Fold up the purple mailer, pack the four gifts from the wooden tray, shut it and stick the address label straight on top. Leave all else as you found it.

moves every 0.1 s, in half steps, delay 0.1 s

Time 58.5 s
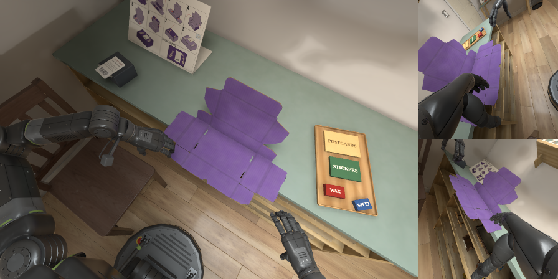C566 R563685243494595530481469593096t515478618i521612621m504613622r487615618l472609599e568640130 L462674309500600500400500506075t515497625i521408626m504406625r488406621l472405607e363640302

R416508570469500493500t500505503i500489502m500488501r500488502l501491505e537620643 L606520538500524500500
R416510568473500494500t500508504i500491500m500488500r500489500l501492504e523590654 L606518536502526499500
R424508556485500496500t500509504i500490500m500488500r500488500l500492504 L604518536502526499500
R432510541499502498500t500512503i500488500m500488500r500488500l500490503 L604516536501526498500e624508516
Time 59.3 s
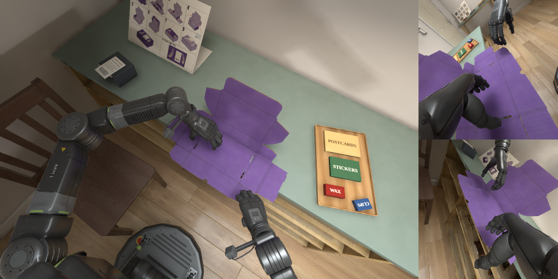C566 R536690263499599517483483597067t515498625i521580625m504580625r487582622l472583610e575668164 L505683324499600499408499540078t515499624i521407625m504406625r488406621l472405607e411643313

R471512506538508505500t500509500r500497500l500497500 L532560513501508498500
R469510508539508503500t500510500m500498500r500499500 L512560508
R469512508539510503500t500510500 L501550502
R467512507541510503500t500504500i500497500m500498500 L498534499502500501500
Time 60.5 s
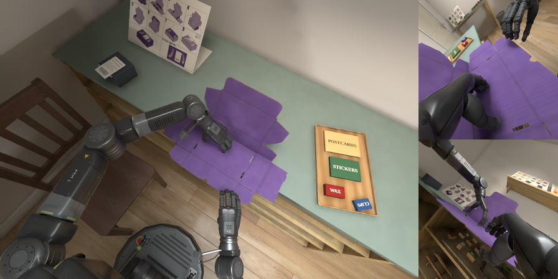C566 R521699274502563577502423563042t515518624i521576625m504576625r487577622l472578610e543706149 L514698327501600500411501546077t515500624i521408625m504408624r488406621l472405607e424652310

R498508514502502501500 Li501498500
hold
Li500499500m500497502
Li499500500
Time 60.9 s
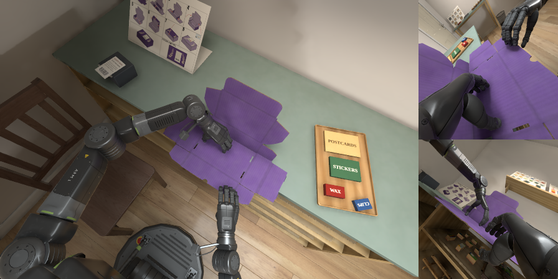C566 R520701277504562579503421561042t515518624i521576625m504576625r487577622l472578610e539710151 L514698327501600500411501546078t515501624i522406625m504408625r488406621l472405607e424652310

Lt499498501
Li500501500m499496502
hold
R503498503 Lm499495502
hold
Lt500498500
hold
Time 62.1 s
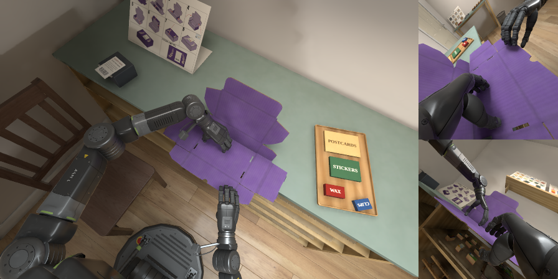C566 R521701278503561579503421561042t515518624i521576625m504576625r487577622l472578610e539710151 L514698327502600500411501546077t515499625i521407625m504407626r488406621l472405607e424652310

R498500531 Lt499499500
R496496536498500499500
R495490540498502499500
R496482536494504500500 Lm499494501
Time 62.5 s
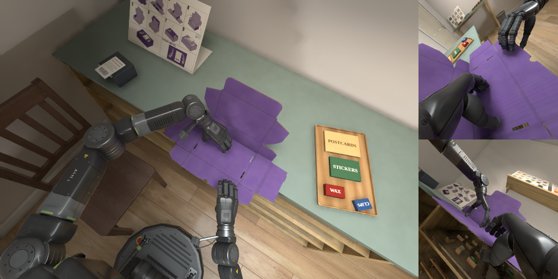C566 R520700284504562578503421562042t515518624i521576625m504576625r487577622l472578610e539711157 L514698327501600500411501546077t515499625i521407625m504407625r488406621l472405607e424652310

R498472529487508501500
R502458521481512503500
R507450521478516504500
R512448524474518503500
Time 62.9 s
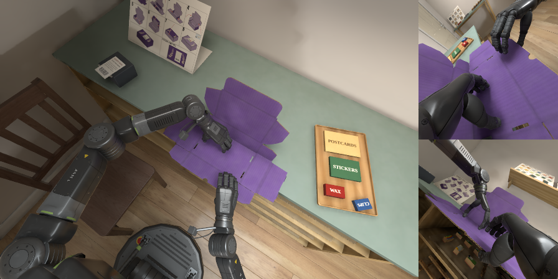C566 R520695288508569572508428569047t515514624i521576625m504576625r487577622l472578610e542711169 L514698327501600500411501546077t515499624i521407625m504407625r488406621l472405607e424652310

R517450530472520505500t501506500 Lm499493501
R521456537469520506500t501508500
R523464544469520508500t501510500
R528472547469518508500t501512500
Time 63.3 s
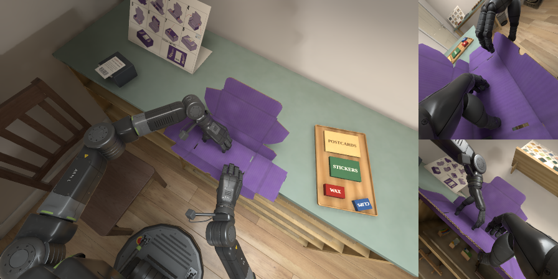C566 R523687294514582555520443580050t514510624i521576625m504576625r487577622l472578610e544707189 L514698328501600500411501546078t515499624i521407625m504406625r488406621l472405607e424652310

R530480550468516510500t502514500
R532492550471512508500t502515500
R532500550474508509500t503515499e504458566 Lt499500499m501495501
R528506547479504507500t503514499 Le500504500
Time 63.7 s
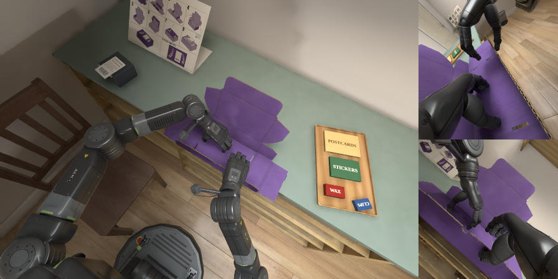C566 R529685302513593535531463587046t514515625i521576625m504576625r487577622l472578610e543699208 L514698328501600500411501546078t515499624i521407625m503406625r488406621l472405607e424652310

R524510540486502506500t503513498
R520512533491502504500 Lt499500500m501495502
R516514523495502503500t502511498
R512512518498500501500 Lt499501501m501496502
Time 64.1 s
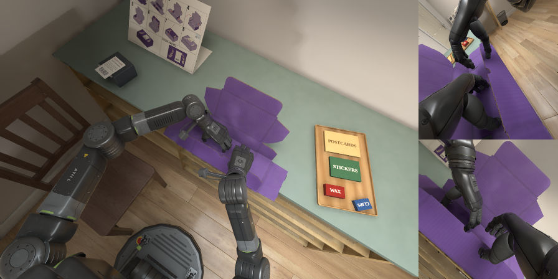C566 R533687309510596525534473590040t516520624i521576625m504576625r487577622l472578610e544693215 L514698328502600500411501546078t515499624i521407625m504405625r488406621l472405607e424652310

R509508511t500507499
R506506508t500506499 Lm501496502
Lm501496501
Rt499506499 Lm501497501
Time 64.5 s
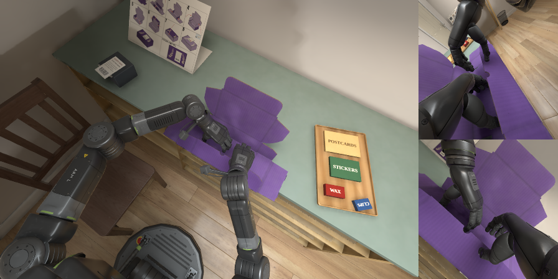C566 R534688310509597524533475591041t516520624i521576625m504576625r487577622l472578610e544693216 L514698328502600500411501546077t515499625i521407625m504406626r488406621l472405607e424652310

Lt499502500
Rt499506499
hold
Rt499505499 Lt498502500
Rt498505499
Lt498502499m501497501
Lt499499500i500502500m501500500
Lt500493500i500505500m500502500
Rt498505500 Lt500489501i500506501m500504500
Rt498504500 Lt500491501i500503501m500503501
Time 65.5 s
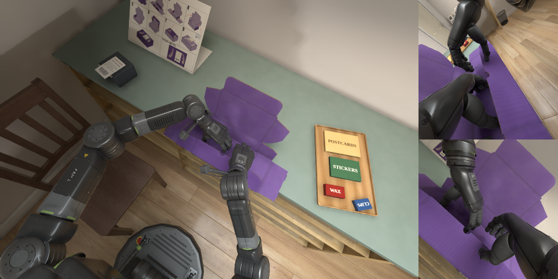C566 R534688311509597524534475591042t516519624i521576625m504576625r487577622l472578610e543693217 L514698328501600501411501546077t515499625i521409625m504406625r488406621l472405607e424651310

Lt500494501i500502501
R506506502 Lt500496500i500501500m501502500
Lt500495500
Lt500491500i500503500m501503500
Rt498503499 Lt500493501
Lt500495501i500502501
Rt497503499 Lt500496500i500501500m500502501
Rt497503500 Lt500497500
Lt500498500i501500500
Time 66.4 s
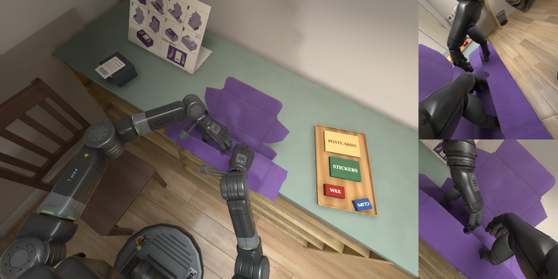C566 R534688311509597524534474591042t515518624i521576625m504576625r487577622l472578610e543693217 L514698328501600500411501546076t515499624i520408626m504407625r488406621l472405607e424651310

Lt500498500m500501501
Lt500499500m500500501
Li501499500
hold
Rt497502500
hold
hold
hold
hold
hold
hold
hold
Rt497502499
hold
hold
Rt497502500
hold
hold
hold
Rt497501500
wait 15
Rt498501499
hold
hold
Rt498502500
hold
hold
hold
hold
R502502494t498498500i500504500m500504500r500504500l500504500
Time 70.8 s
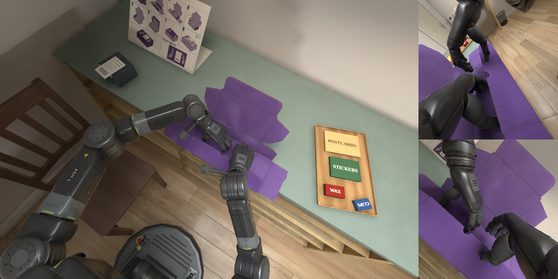C566 R534688311509597524534474591043t515518624i521576625m504576625r487577622l472578610e543693217 L514698328501600500411501546076t515499624i520408625m504407625r488406621l472405607e424651310

R497496487504500499500t498491500i500509500m500510500r500509500l500510500
R491490474509500496500t498483500i500514500m500514500r500514500l501510499
R483484464514500496500t499476499i500516500m500516500r500516500l501511497
R475486456519498493500t500477498i500513500m500513500r500513500l500510497
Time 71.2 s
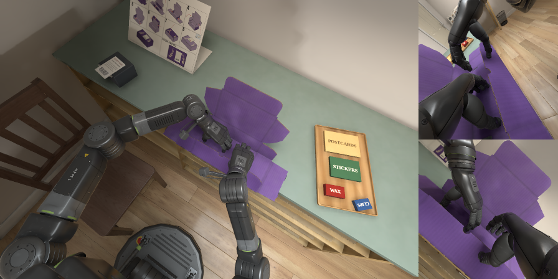C566 R533686308510596527533472590061t513509624i521585625m504585625r487586622l472587609e544694215 L514698328501600500411501546076t515499624i521408625m504407625r488406621l472405607e424651310

R474488453523496492500t501487498
R481492451523496492500t502500501i500503500l500504499
R496490449518494495500t502506502l500503499
R528482452504498499500t501506501
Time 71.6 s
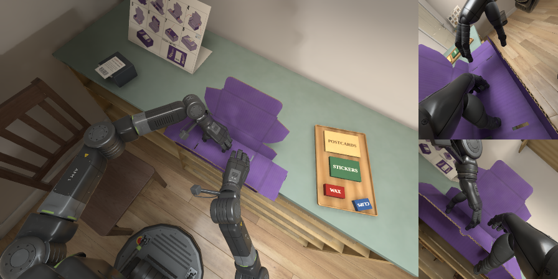C566 R528684300514590541530457585094t514489623i521598625m504598625r487598622l472597606e544700206 L514698328501600500411501546076t515499624i521408625m504407625r488406621l472405607e424651310

R559474454493502504500
R583466457484508506500
R594468462479510509500e553454490
R602478477477508514500
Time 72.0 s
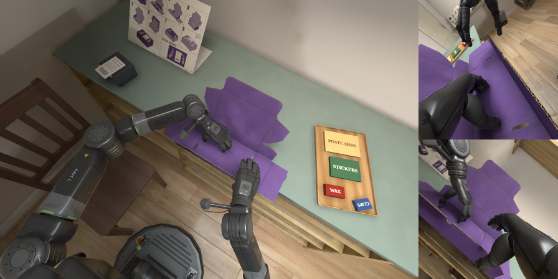C566 R538679290513591539531459586088t515495624i521598625m504598625r487599622l472599605e551698199 L514698328501600500411501546076t515499624i521408625m504407625r488406621l472405607e424651310

R608492493478506519500
R607510509481502522500
R606520522485500523500
R602528531489500526500
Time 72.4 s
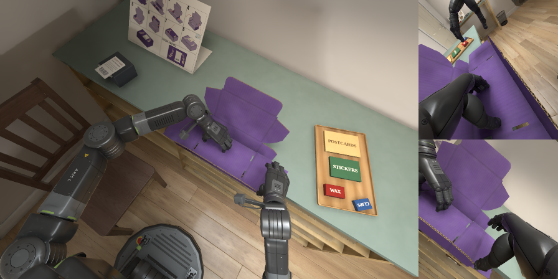C566 R559678287503597524538476589088t515495624i521598625m504598625r487599622l472599605e559690197 L514698328501600500411501546076t515499624i521409625m504407625r488406621l472405607e424652310

R591530538493500525500
R572534545498500522500
R554536551503500519500
R531534552506498516500
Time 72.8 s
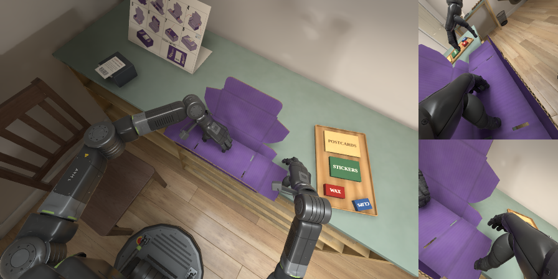C566 R577684294486597518541489591088t515495624i521598625m504598625r487599622l472599605e561685201 L514698328501600500411501546076t515499624i521409625m504407625r488406621l472405607e424652310

R513530549507498512500
R491520541
R474512534503502503500
R463506527
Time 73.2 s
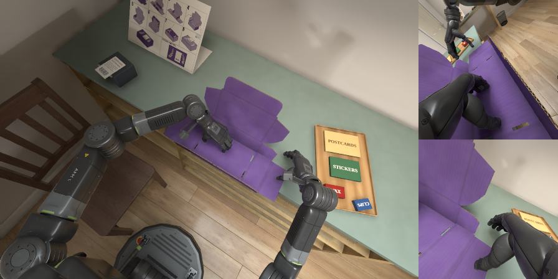C566 R580690304476595521541490591088t515495624i521598625m504598625r487599622l472599605e558684207 L514698328501600500411501546076t515500624i521409625m504407625r488406621l472405607e424652310

R459504520499502498500
R455506504495504495500
R453506491492508492500
R449508475489512487500
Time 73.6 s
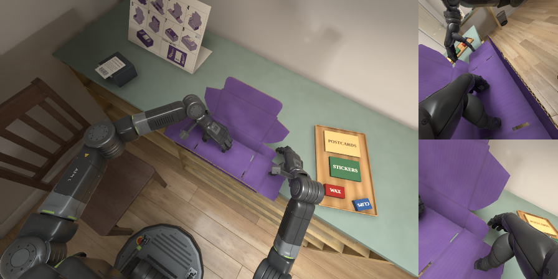C566 R573691308478595521542490590088t515495624i521598625m504598625r487599622l472599605e556686210 L514698328501600500411501546076t515499624i521409625m504407625r488406621l472405607e424651310

R450508465488514484500
R448510463485514486500
R447510468484512489500
R444504484487508494500
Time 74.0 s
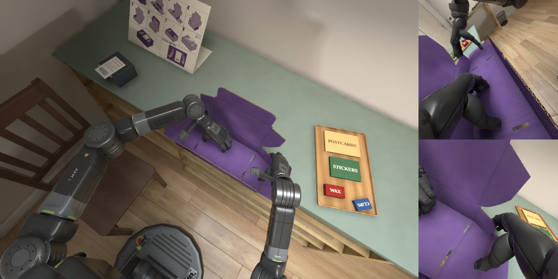C566 R563693301489598515550492586089t515495624i521599625m504598625r487599622l472599605e554690207 L514698328501600500411501546076t515499624i521409625m504407625r488406621l472405607e424652310

R441504504488504499500i502496501
R435504523489498501500i503492502
R433504533493494504500i503490503
R434504535496492507500i505488504m501498500
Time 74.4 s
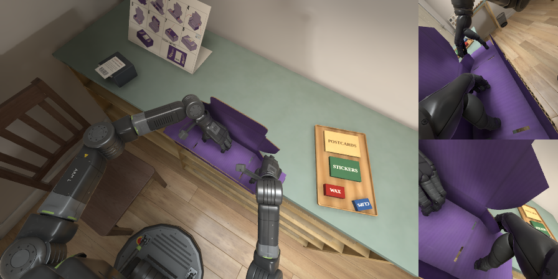C566 R555693300492599509556497583093t515495624i517606623m503600625r487599622l472599605e551690211 L514698327502600499412502547075t514500624i523412626m505409625r488406621l472405607e423652310

R436504534500492506500i507487504 Lt501498501
R444504528501490504500i508485504m502497500
R457502519i509486504m501499500
R487496501497490497500i509486504
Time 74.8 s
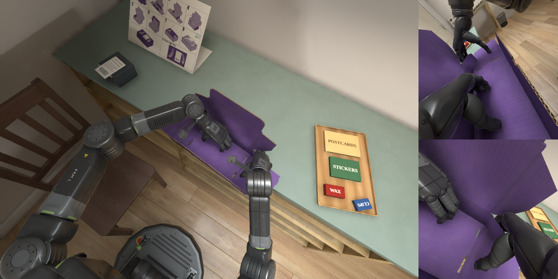C566 R547693305487599510558499582090t515495624i516602624m504598625r487599622l472599605e547690216 L514698328502600499412502547075t515503624i522416626m504409625r488406621l472405607e423652310

R513492485494490492500m500501500
R538488469493490488500i507487503
R554486463491492487500i504488502
R553488465493496490500i502492501
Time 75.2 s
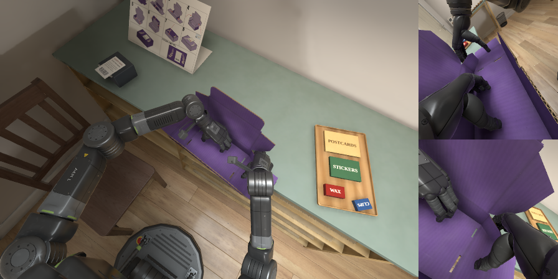C566 R549692303490599507555500583087t515495624i525595627m504598625r487599622l472599605e549689215 L513698328502600500412502547076t515502624i522414626m504408625r488406621l473405607e423652310

R539492478496496493500i501497500
R520496489i500501500
Ri499504499
Ri499506499
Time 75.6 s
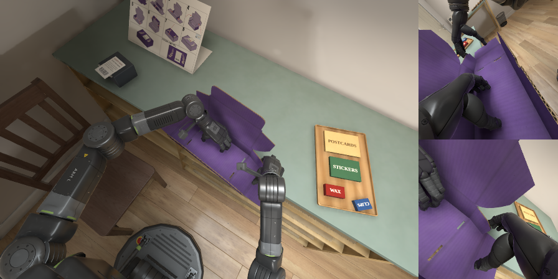C566 R558690298496600503553500585084t515495624i526589627m504598625r487599622l472599605e553687211 L513698328501600499412501547076t515502624i522414626m504407625r488406621l473405607e424652310

Ri496507498
Ri496506499
hold
R502500499
